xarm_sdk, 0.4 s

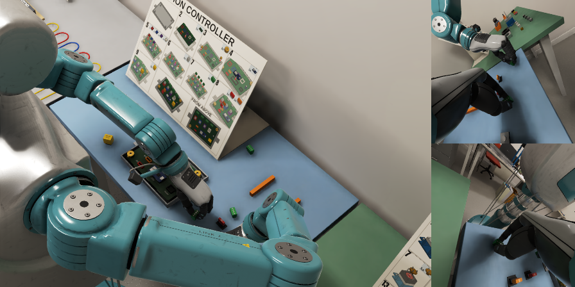R 315 -272 821, -1 1 -100, -83 56 2, 0, tips 15 35 124, 16 57 125, 7 44 69. L 345 -131 840, 0 -2 -100, -32 95 -2, 0, tips 15 -35 124, 16 -56 126, 6 -44 68. Base. Camera -57 -648 1917, 42 47 -78, 76 -65 1
right.set_servo_cartesian([315.0, -272.1, 821.3, 178.9, 0.2, -124.2])
right.set_gripper_position(1)
right.move_thumb(14.7, 35.0, 123.9)
right.move_index(16.0, 56.6, 125.3)
right.move_middle(6.6, 43.6, 68.6)
left.set_servo_cartesian([345.1, -131.1, 840.0, -178.8, -0.4, -161.6])
left.set_gripper_position(3)
left.move_thumb(14.7, -34.7, 124.1)
left.move_index(16.0, -56.3, 125.5)
left.move_middle(6.2, -43.7, 68.4)
base.move(0.0, 0.0, 0.0)

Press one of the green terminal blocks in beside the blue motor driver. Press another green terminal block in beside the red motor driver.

right.set_servo_cartesian([315.0, -272.3, 821.4, 178.9, 0.2, -124.2])
right.set_gripper_position(0)
right.move_thumb(16.0, 47.5, 119.5)
right.move_index(18.0, 43.6, 120.4)
right.move_middle(6.6, 43.6, 65.1)
left.set_servo_cartesian([378.3, -49.0, 874.1, -178.8, 0.0, -133.3])
left.set_gripper_position(0)
left.move_thumb(16.7, -48.5, 119.4)
left.move_index(17.9, -43.9, 120.8)
left.move_middle(6.2, -43.9, 63.9)
base.move(0.1, 0.0, 0.0)
